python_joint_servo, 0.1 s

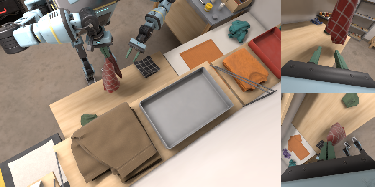R joints 152 31 -93 108 110 -83 108, 450 -73 1188, 30 16 -94, -46 -84 -28, 2. L joints 63 68 -68 137 39 -16 21, 400 110 931, 45 -83 -34, -87 -49 1, 43. Torso joints 421. Base. Camera 921 -271 1988, -25 27 -93, 53 84 10
right.servo_j([2.656, 0.540, -1.617, 1.877, 1.926, -1.454, 1.885])
right.gripper.move(0.002)
left.servo_j([1.105, 1.190, -1.182, 2.392, 0.681, -0.271, 0.368])
left.gripper.move(0.043)
torso.move(0.421)
base.move(0.000, 0.000, 0.000)

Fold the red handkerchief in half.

right.gripper.move(0.001)
